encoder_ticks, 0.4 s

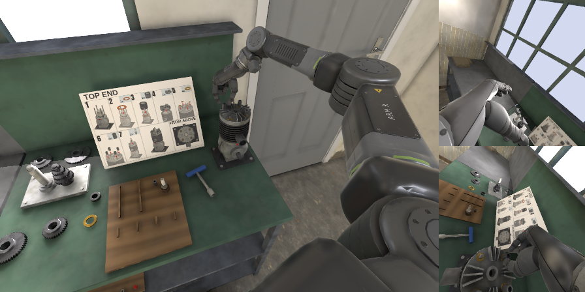R joints 90 56 -91 57 120 -65 -54, 571 -407 1061, 0 0 -100, 66 75 0, 8, tips 15 31 124, 15 63 126, 6 44 73, -10 41 65, -21 40 59. L joints 76 117 -16 132 103 -65 107, 282 351 1432, 71 -55 -44, -63 -78 -3, 96, tips 15 12 123, 21 -106 124, 4 -106 125, -13 -107 122, -28 -104 102. Torso joints 379. Base. Head -34 45. Camera 59 -45 1473, 58 -39 -71, -55 -83 0
3077,2683,1008,2698,3416,1303,1430,8,15,31,124,15,63,126,6,44,73,-10,41,65,-21,40,59,2908,3381,1862,3548,3219,1305,3265,96,15,12,123,21,-106,124,4,-106,125,-13,-107,122,-28,-104,102,379,0,0,2048,1665,2564

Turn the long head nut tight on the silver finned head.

3071,2680,1009,2693,3416,1305,1423,8,15,30,125,15,63,125,6,44,74,-9,41,66,-21,39,60,2908,3381,1862,3548,3219,1305,3265,96,15,12,123,21,-106,124,4,-106,125,-13,-107,122,-28,-104,102,379,0,0,2048,1666,2563
